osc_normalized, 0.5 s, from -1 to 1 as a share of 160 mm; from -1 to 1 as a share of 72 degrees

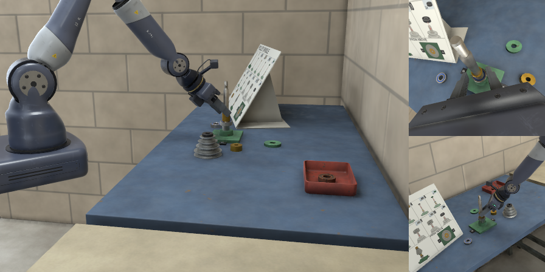R 611 -74 91, 71 -10 -70, -13 -99 1, 42. Base. Camera -176 -1168 382, 53 81 -27, 84 -55 -1

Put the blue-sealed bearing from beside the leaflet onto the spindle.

[-0.176, 0.494, 0.094, -0.001, -0.003, 0.114, -0.01, 0.000, 0.000, 0.000]
